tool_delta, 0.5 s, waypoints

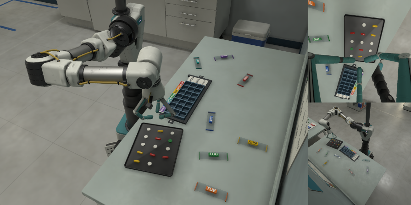R -39 748 714, 2 100 7, -77 -3 63, 27, tips 0 -20 167, 18 10 168, -18 10 168. Base. Camera 1744, -5 68 74, 100 7 0

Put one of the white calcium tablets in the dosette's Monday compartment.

R468494573498500391499t500500500i500500500m500500500 B500501500
